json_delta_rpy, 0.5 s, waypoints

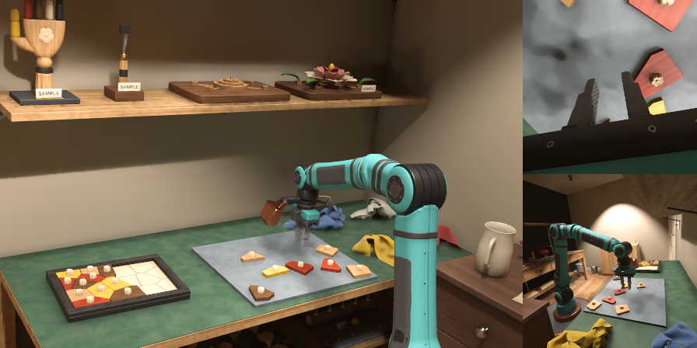R 716 -152 81, 0 1 -100, -99 14 0, 30. Camera -676 1107 896, 76 -58 -30, -58 -81 10

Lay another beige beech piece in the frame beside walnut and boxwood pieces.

{"arm": {"position": {"x": -0.2, "y": -125.7, "z": -11.7}, "rotation": {"roll": -0.4, "pitch": 0.0, "yaw": 0.0}}}
